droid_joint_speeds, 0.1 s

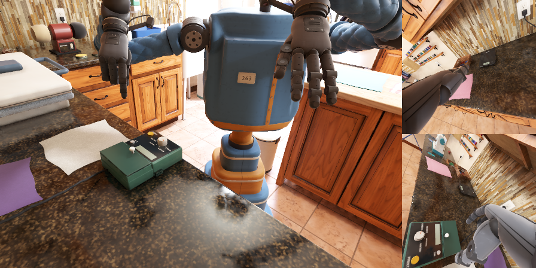R joints -5 71 47 131 79 -96 22, 369 -446 241, 3 -3 -100, 100 5 2, 47, tips 17 2 124, 27 87 125, 6 44 75, -13 40 66. L joints 107 5 -74 83 65 -94 66, 539 -62 310, 1 -1 -100, -99 15 -1, 29, tips 58 -103 74, 33 -143 97, 6 -153 101, -22 -144 97. Torso joints 378. Camera 977 -267 479, -84 5 -53, 4 100 4

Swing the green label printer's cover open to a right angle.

[-0.14, -0.29, -0.05, 0.19, -0.26, 0.16, -0.33, 0.68, 0.000, 0.042, -0.002, -0.002, -0.034, -0.003, 0.000, 0.000, 0.000, 0.000, 0.000, 0.000, -0.31, 0.01, -0.07, 0.44, -0.15, 0.36, -0.15, 0.71, 0.000, 0.000, 0.000, 0.000, 0.000, 0.000, 0.000, 0.000, 0.000, 0.000, 0.000, 0.000, 0.000]
